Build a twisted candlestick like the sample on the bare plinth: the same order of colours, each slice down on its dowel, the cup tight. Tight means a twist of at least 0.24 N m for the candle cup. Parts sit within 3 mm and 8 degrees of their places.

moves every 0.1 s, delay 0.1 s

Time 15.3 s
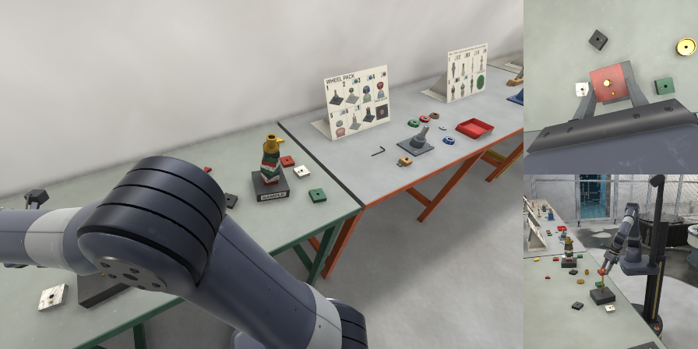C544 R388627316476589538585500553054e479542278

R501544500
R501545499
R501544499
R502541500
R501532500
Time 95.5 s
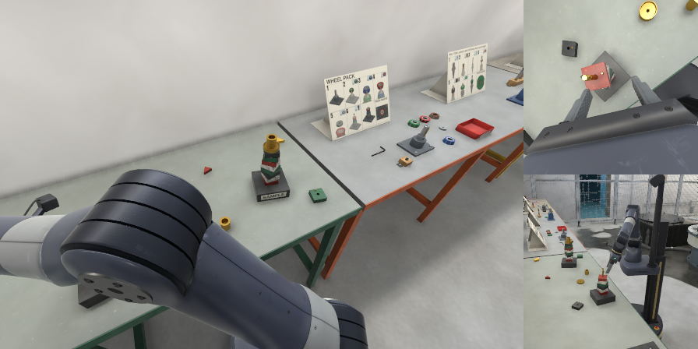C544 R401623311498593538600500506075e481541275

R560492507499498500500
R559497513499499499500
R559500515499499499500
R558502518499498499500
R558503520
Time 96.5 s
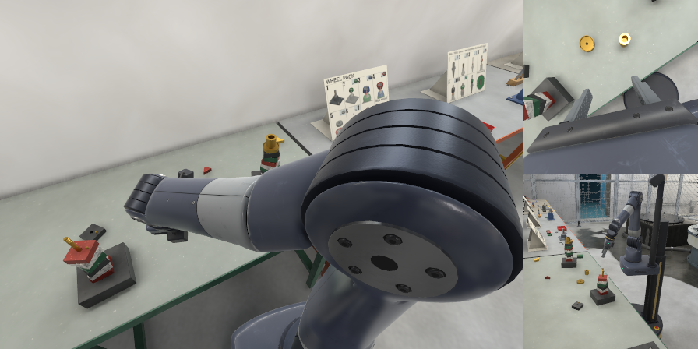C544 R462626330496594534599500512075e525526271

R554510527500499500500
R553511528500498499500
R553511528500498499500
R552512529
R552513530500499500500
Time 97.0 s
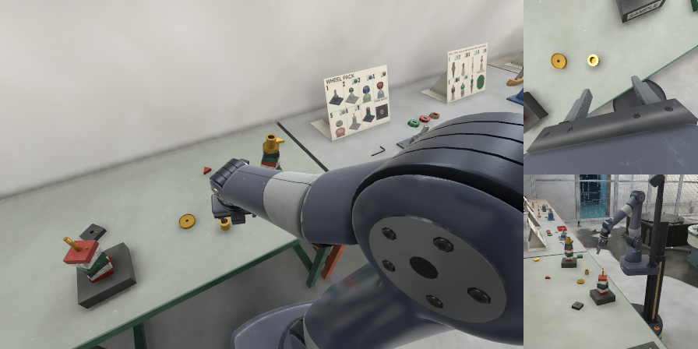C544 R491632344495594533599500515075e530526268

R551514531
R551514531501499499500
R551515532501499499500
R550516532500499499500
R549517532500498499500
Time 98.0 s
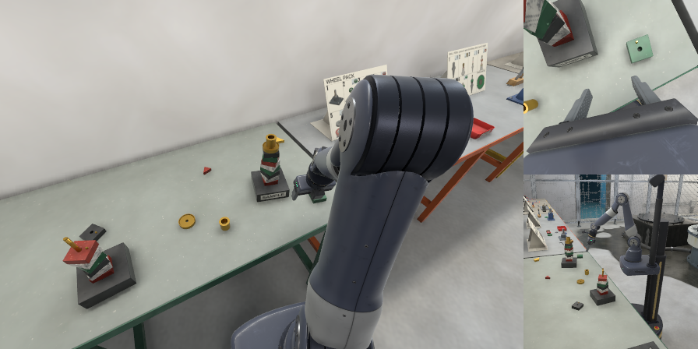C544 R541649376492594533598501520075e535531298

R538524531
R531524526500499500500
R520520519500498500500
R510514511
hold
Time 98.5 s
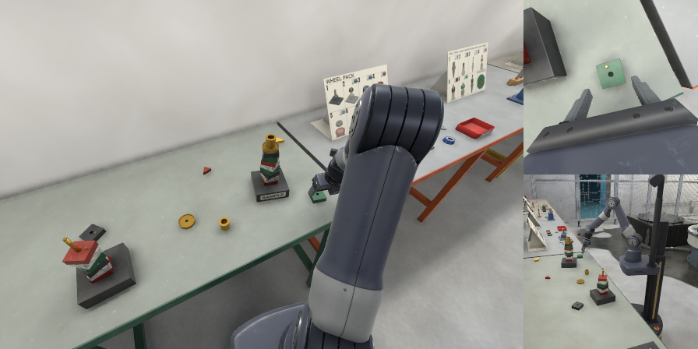C544 R557662390491594533597501524075e546543318

R501501501
hold
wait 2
R499500499
R498500499
hold
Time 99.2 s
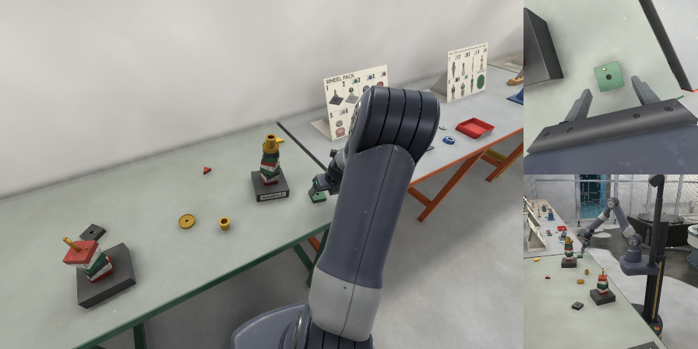C544 R557662390492594533597500524075e546543318

hold
R500500499
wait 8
R500505501
R499512504
R498518506
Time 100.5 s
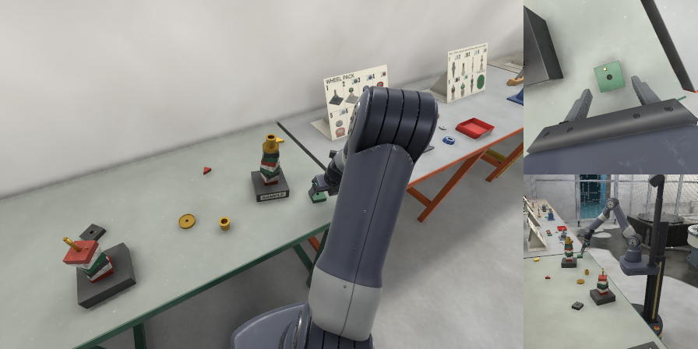C544 R557664390492594533597500523075e546543319

R498519506
R499516505
R499512504500500500460
R499507502500500500460
R499503501500500500460
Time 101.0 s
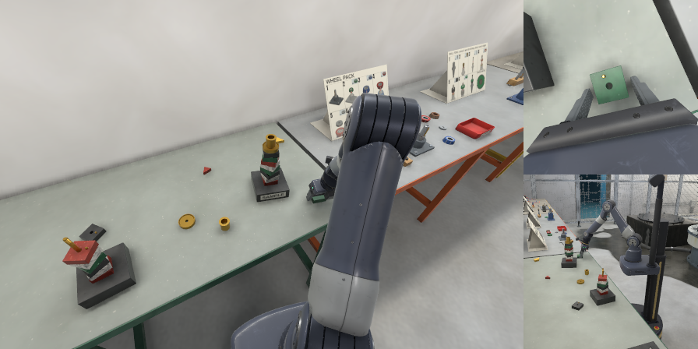C544 R556673393492594532597500523063e547550326

R500500500501500500460
R500499499501500500460
R500499499500500500490
R500499499500500500490
R500499499500500500490
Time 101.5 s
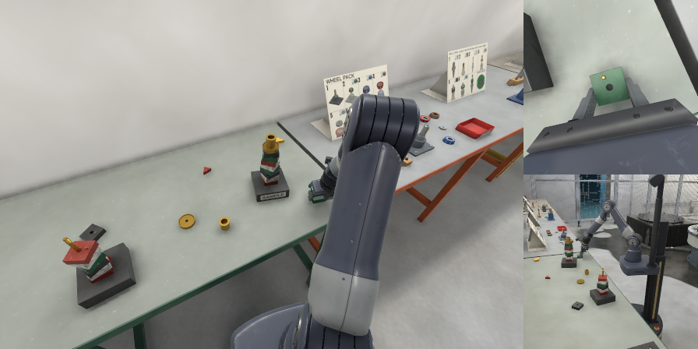C544 R556673394492594533597500524054e547550326

hold
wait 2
R500492500
R499483499
R495470498500504500500
R490460497500510500500
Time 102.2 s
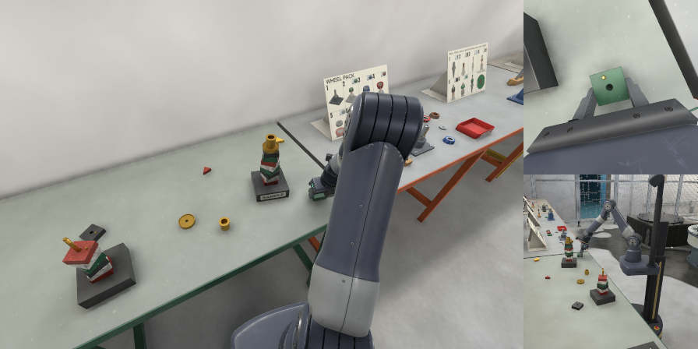C544 R555666393492594533598500521054e545546322

R484454495500517500500
R478454494500522500500
R474457493500525500500
R473460492500526500500
R472462492500528500500
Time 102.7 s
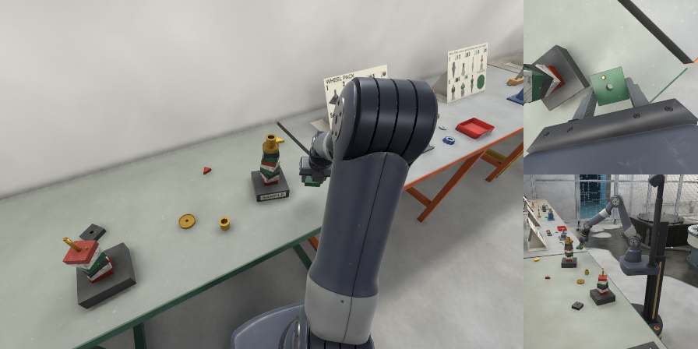C544 R544643390507594533598500481054e534534306

R471464492501529500500
R471467492501529500500
R471468491500529501500
R471469491500530501500
R470470491500530500500
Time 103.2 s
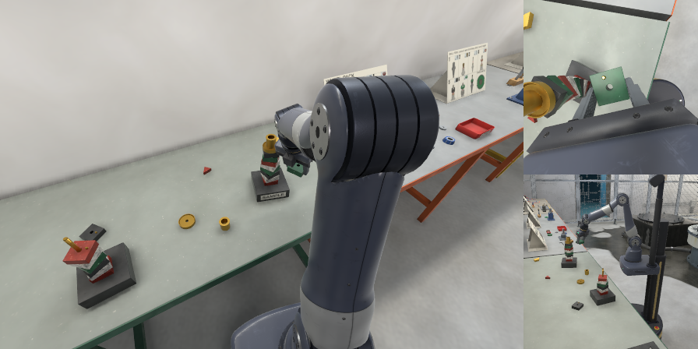C544 R530627386521594526578500438054e527531298

R470471491500529500500
R470472490500529501500
R472476491500527501500
R476481492500523500500
R484488494500516500500
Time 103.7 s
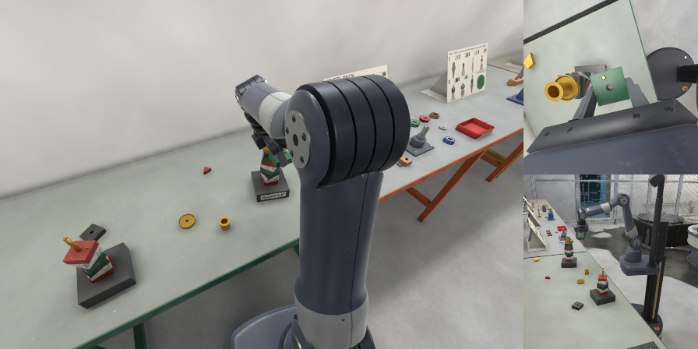C544 R512611381532594511533500406054e520532298

R491493496500510500500
R496497498
hold
hold
hold
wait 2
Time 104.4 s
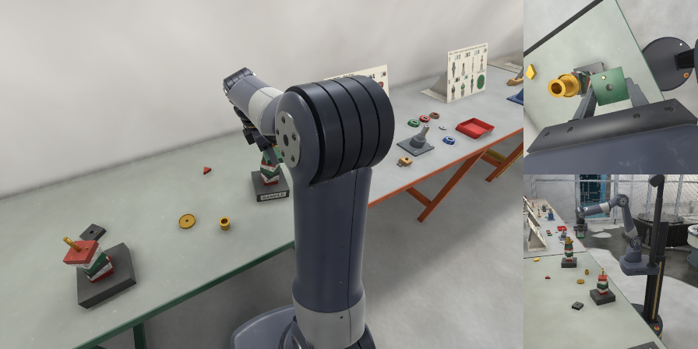C544 R510610380533594508524499403054e519532299

R502499500
hold
hold
hold
B500502500
B498507500
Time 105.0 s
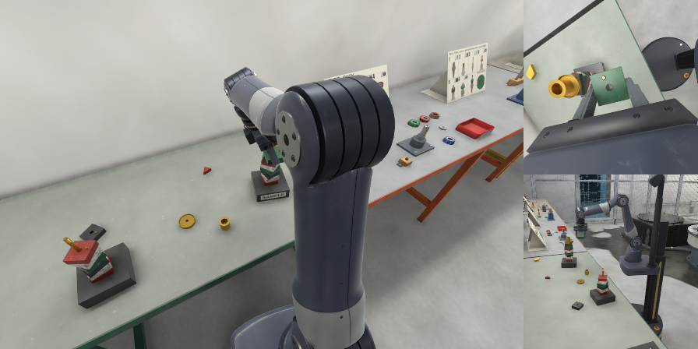C544 R510610380533594508524499403054e518532299

B497514500
B495523500
B493530499
B492537499
B491544499
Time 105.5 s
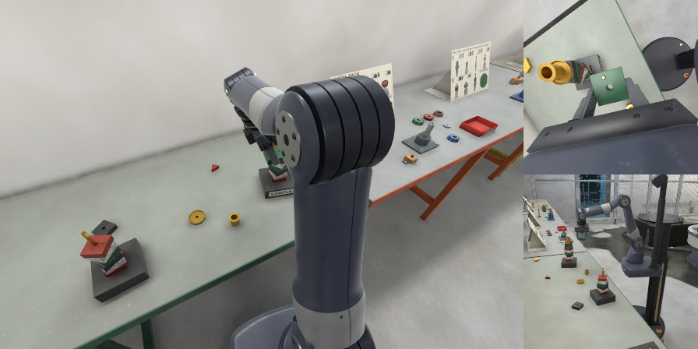C544 R510610380533594508524499403054e518532299

B489549500
B488555500
B487560499
B486563499
B485566499
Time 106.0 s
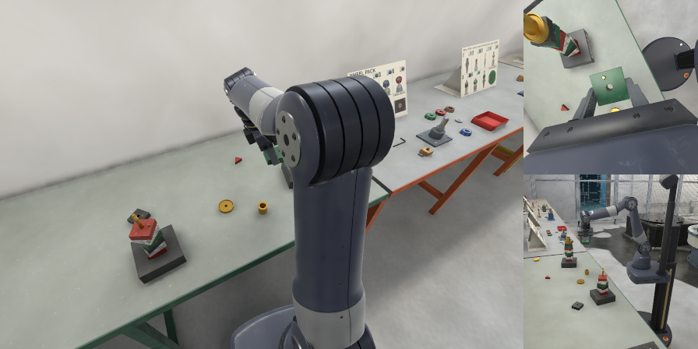C544 R510610380533594508524499403054e518532299

B485568499
B485570499
B485570499
B485568499
B485568499
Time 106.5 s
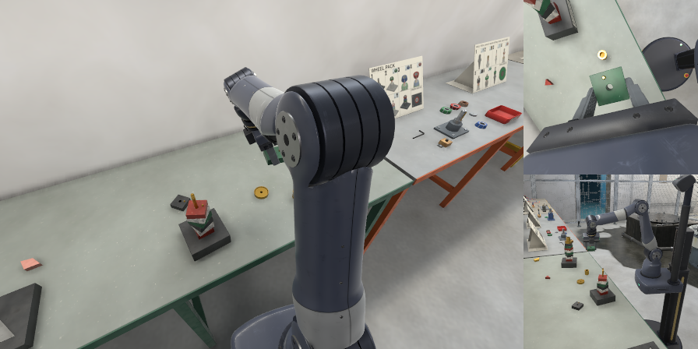C544 R510610380533594508524499403054e519532299

B486566499
B487563499
B487558500
B488553500
B489549499
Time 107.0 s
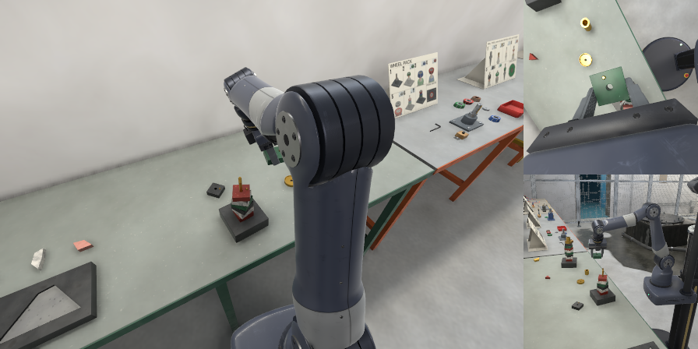C544 R510610380533594508524499403054e522532300

B491543499
B492536500
B494529500
B495521499
B497513500
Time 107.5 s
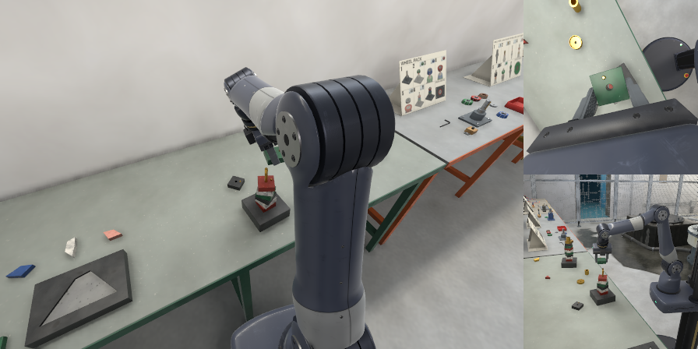C544 R510610380533594508524500403054e520532300

hold
hold
hold
hold
hold
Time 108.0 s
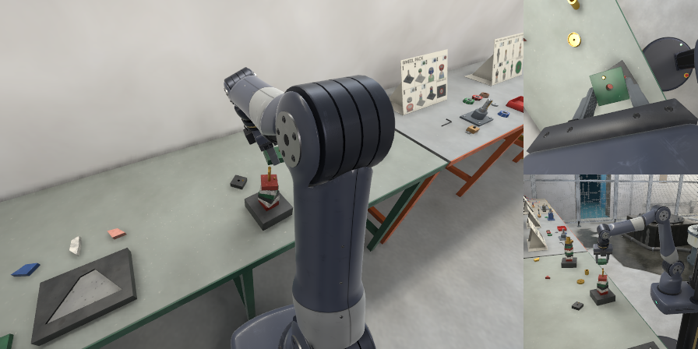C544 R510610380533594508524499403054e519532299

hold
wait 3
R497495497
R493492494500499501500
R492496494
R495504495500499501500
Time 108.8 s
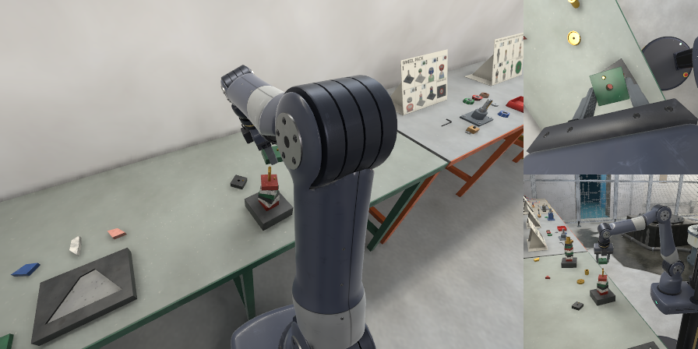C544 R508608378532594508525500403054e518532298

R498505498
hold
R500499499
hold
hold
hold
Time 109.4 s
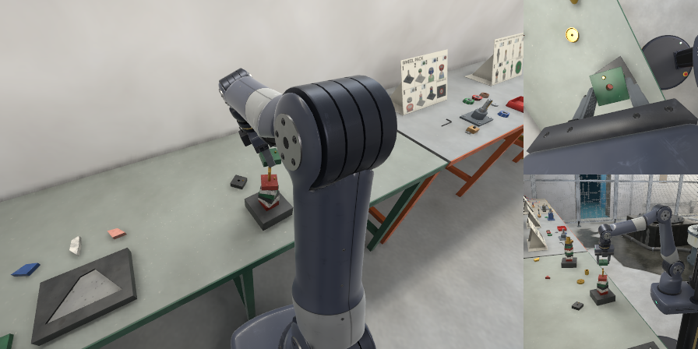C544 R507610378532594508526500403054e518532297

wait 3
R501503500502500499500
R501508500504500498500
R501513499
R502516499502500499500
R501516499
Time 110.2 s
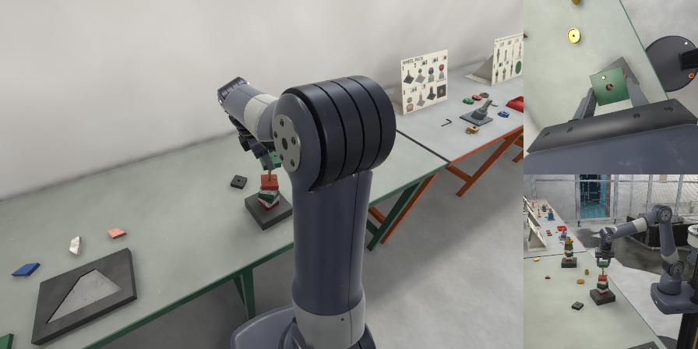C544 R507614378534593512526503403054e518532297

R500512499
R500511499
R501510499
R501509499
R501507499
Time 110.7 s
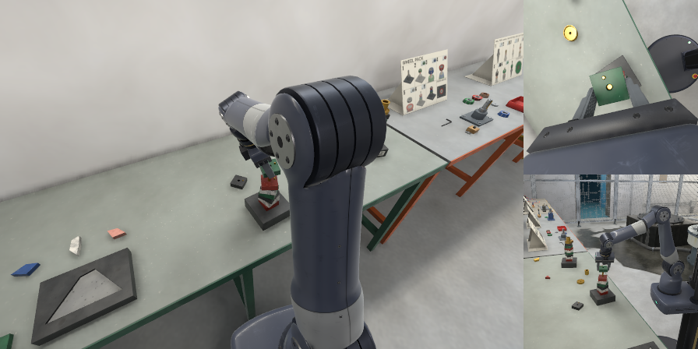C544 R507622378534593512526503403054e517533299

R500504499
hold
hold
hold
R501506500498500502500
R502512501496500503500
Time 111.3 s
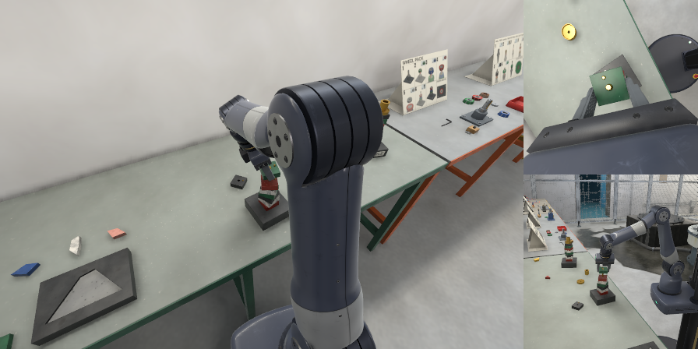C544 R507624378533594511526503403054e516533301

R502516501
R501515500499500500500
R501514499
R501510499
hold
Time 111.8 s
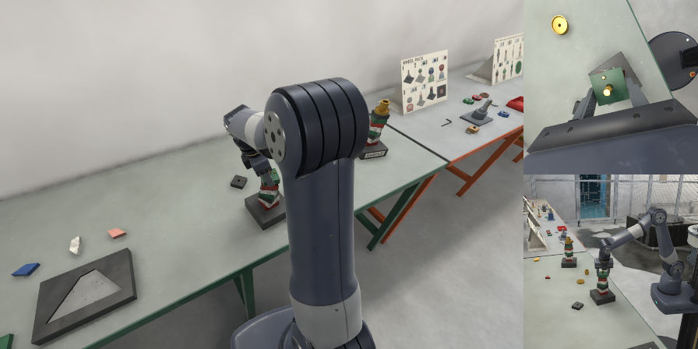C544 R507632378532594509526500403054e515535305

hold
R501500500500500501518
hold
R501499500500500500500
hold
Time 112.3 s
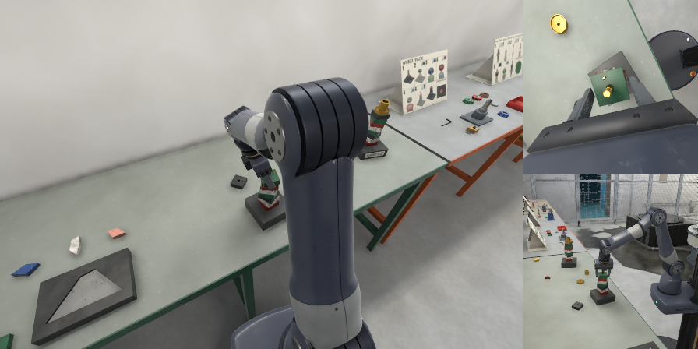C544 R507632378532594508526500403072e515535305

hold
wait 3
R499493498
R495486498500499500503
R489478499500496500500
R482474503500491500500
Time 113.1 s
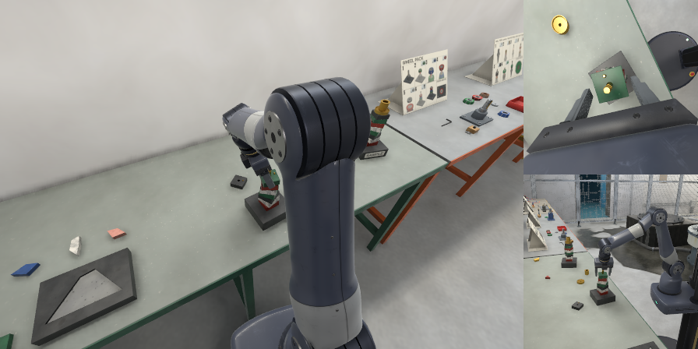C544 R505628378532594509527500404075e515534303

R473480509500483500500
R467491514500475499500
R466502519501471499500
R468510521501471499500
R470519523501472500500
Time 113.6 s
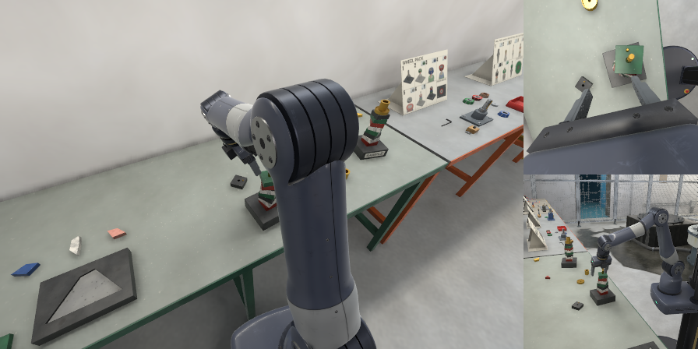C544 R491622384528594520558500419075e511535303

R472527525501473500500
R477535526501476500500
R482542526501479500500
R489547525501484500500
R494549524501489500500
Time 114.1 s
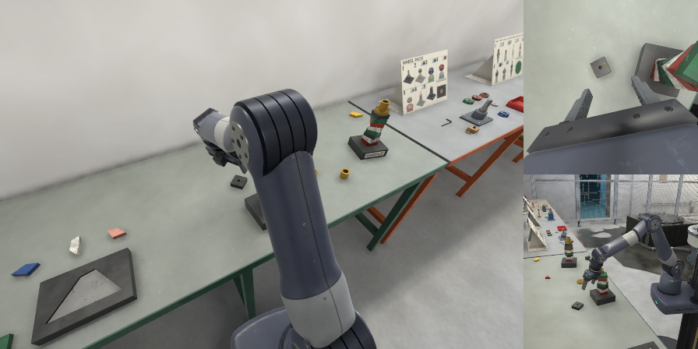C544 R476640399516593532590499457075e502546317

R499546521501493501500
R502539516500496501500
R504527510
R504516506
R503507502501500500500
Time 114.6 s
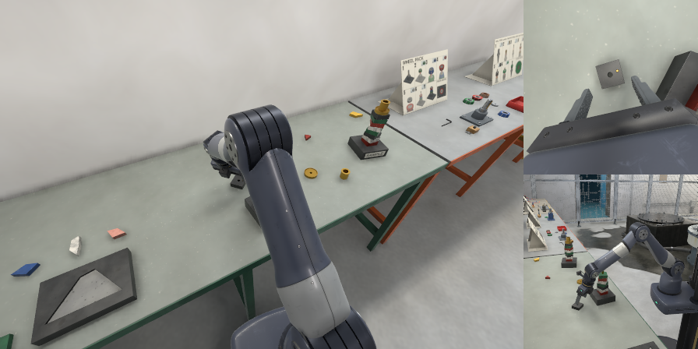C544 R476660408513593533594499466075e499556327

hold
hold
hold
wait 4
R501505501
R502512504
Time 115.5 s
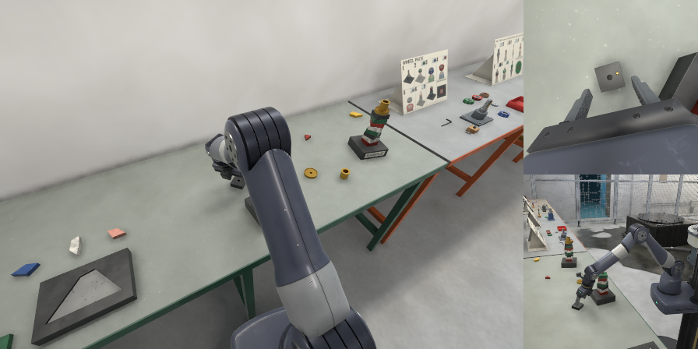C544 R476662409513593534594500466075e499557328

R503517506
R504519506
R503516506
R503512504500500500460
R502506502500500500460
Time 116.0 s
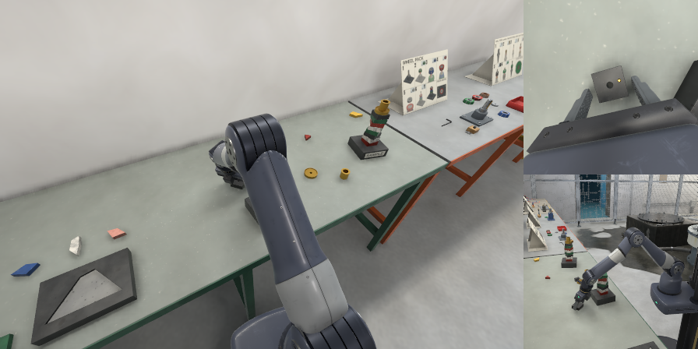C544 R477671412513593534594499466075e498563333

R501502500500500501460
R501500500500500501460
R501499500500500500460
R501499499500500500490
R501499499500500500490
